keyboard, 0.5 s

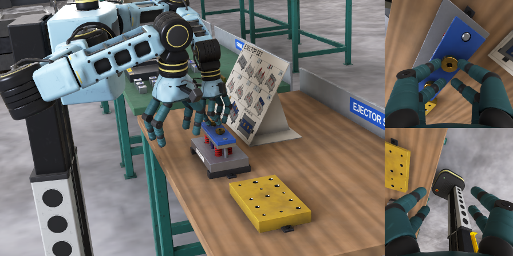R -72 404 1107, -8 99 12, -81 0 -58, 70, tips 19 -44 131, 19 43 131, -19 43 131, -19 -43 131. L 30 571 1641, 6 100 -6, 69 0 72, 22, tips 18 20 131, 19 -19 131, -19 -12 129, -19 11 129. Base. Camera 1521, -3 34 94, 100 8 0

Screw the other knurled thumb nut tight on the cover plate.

L> a17 e59 x16 thumb 0 -4 -1 index 0 6 -2 middle 0 6 -3 ring 0 -6 -3
